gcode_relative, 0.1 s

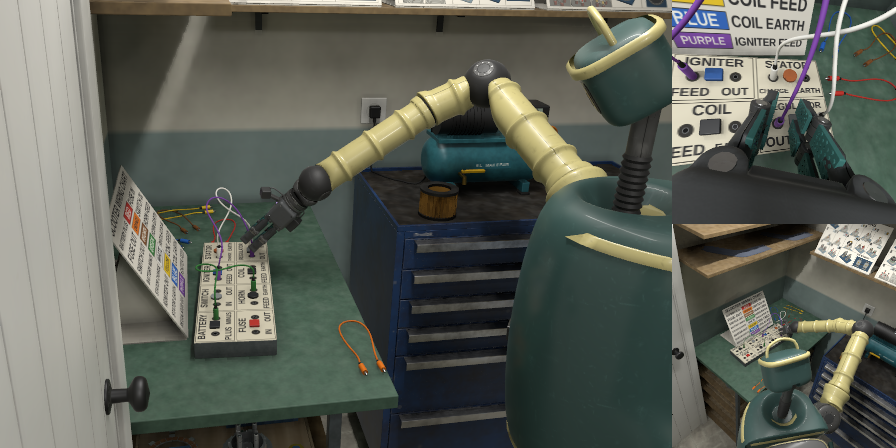R 910 -241 90, 67 18 -72, 26 -97 -1, 26. Base. Camera 31 1132 813, 39 -84 -38, -90 -44 4

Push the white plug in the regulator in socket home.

G91 G1 X-8.7 Y-2.2 Z9.5 A-1.0 B2.7 C0.0 S25.8
